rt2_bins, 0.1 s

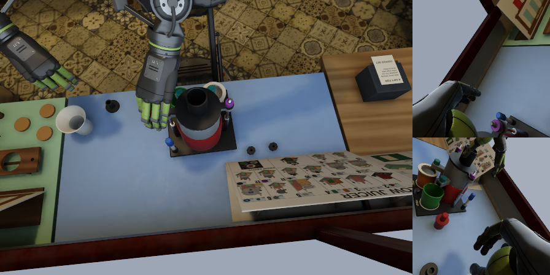R 361 -340 1013, 1 1 -100, 76 64 1, 21, tips 15 29 124, 24 65 125, 6 65 125, -10 40 66, -21 39 59. L 478 -87 1047, 2 3 -100, -84 55 0, 96, tips 15 12 123, 21 -106 124, 4 -106 125, -13 -106 122, -28 -101 104. Base. Camera 722 1 1513, -29 2 -96, 13 99 -2

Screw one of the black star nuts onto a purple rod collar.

0 128 128 128 128 128 128 199 128 128 128 128 128 128 128 128 128 128 128 128 128 128 128 130 129 134 128 128 126 0 128 125 129 128 130 129 128 130 128 128 130 128 128 132 130 128 128 128
